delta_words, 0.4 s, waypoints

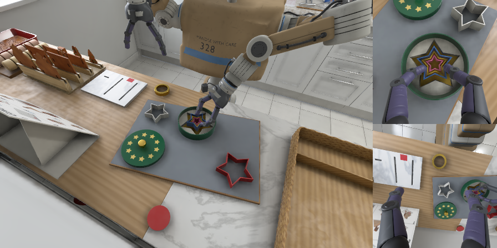R -146 328 630, 0 100 0, 95 0 -31, 126, tips 0 -74 146, 0 74 147. L 60 517 461, -52 84 -15, -30 -1 96, 39, tips 0 28 146, 0 -28 146. Base. Camera 1427, 1 77 64, 100 -1 0

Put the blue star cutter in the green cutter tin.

R right 0 tipaway 0 L down 7 tipaway 0 close 14t500487496i500519494 B500500500
